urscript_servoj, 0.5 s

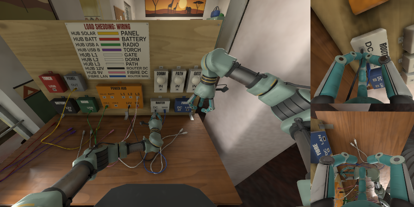R joints 96 38 -77 89 146 -136 -47, 535 -231 266, 0 0 -100, -87 49 0, 27, tips 0 -22 133, 18 11 133, -18 11 133. L joints 52 10 -86 79 -16 -83 -46, 681 -2 98, 100 -2 1, 0 17 98, 1, tips 0 8 145, 7 -5 145, -8 -4 145. Torso joints 359. Base. Head 0 36. Camera 115 -1 609, 81 0 -59, 0 -100 0
servoj([1.6754, 0.6691, -1.3385, 1.5605, 2.5404, -2.3784, -0.8200]) # right
rq_move(207) # right
set_thumb([0.000, -0.022, 0.133]) # right
set_index([0.018, 0.011, 0.133]) # right
set_middle([-0.018, 0.011, 0.133]) # right
servoj([0.9102, 0.1776, -1.4988, 1.3860, -0.2850, -1.4550, -0.7992]) # left
rq_move(254) # left
set_thumb([0.000, 0.008, 0.145]) # left
set_index([0.007, -0.005, 0.145]) # left
set_middle([-0.008, -0.004, 0.145]) # left
set_torso([0.359])
set_base([0.000, 0.000, 0.0000])
set_head([0.0011, 0.6279])

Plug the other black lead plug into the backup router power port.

servoj([1.6743, 0.6675, -1.3379, 1.5566, 2.5394, -2.3791, -0.8221]) # right
set_index([0.019, 0.010, 0.133]) # right
servoj([0.9221, 0.1707, -1.5016, 1.3534, -0.2876, -1.4295, -0.7933]) # left
rq_move(250) # left
set_thumb([0.000, -0.006, 0.137]) # left
set_index([-0.010, 0.006, 0.133]) # left
set_middle([0.009, 0.006, 0.133]) # left
